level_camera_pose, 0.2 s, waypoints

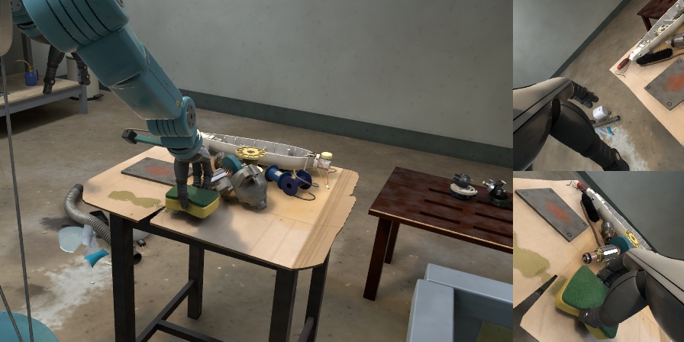R -97 430 868, 1 100 0, 37 -1 93, 42, tips 15 17 125, 21 74 126, 4 73 126. L -403 268 1052, 0 100 0, -37 0 -93, 96, tips 15 12 123, 21 -106 124, 4 -106 125. Camera 479, 3 39 92, 100 -8 0
R476608467501600500537499593042t500500500i500500500m500500500 L399567513500600500463500407096t500500500i500500500m500500500

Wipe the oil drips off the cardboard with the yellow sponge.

R476608467500600500537499593026t500507499i500496500m500496499
